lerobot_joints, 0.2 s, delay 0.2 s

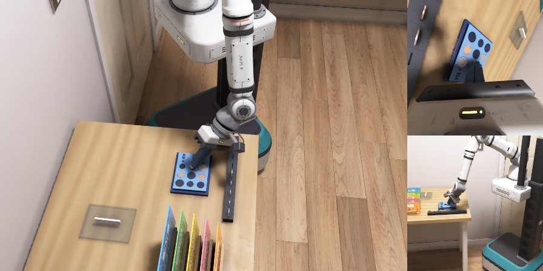R joints -75 56 106 -80 38 -120, 331 486 41, 63 -1 -78, 78 -1 63, 0. Torso joints 541. Base. Camera 699 1153 1123, -32 -54 -78, -86 51 0
{"j1.pos": -75.1, "j2.pos": 56.0, "j3.pos": 105.6, "j4.pos": -80.4, "j5.pos": 38.5, "j6.pos": -119.9, "grip.pos": 0, "t1.pos": 541.1, "forward.pos": 0.0, "left.pos": 0.0, "turn_left.pos": 0.0}

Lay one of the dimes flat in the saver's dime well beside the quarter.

{"j1.pos": -75.0, "j2.pos": 56.6, "j3.pos": 105.4, "j4.pos": -81.1, "j5.pos": 38.3, "j6.pos": -119.2, "grip.pos": 14, "t1.pos": 541.1, "forward.pos": 0.0, "left.pos": 0.0, "turn_left.pos": 0.0}
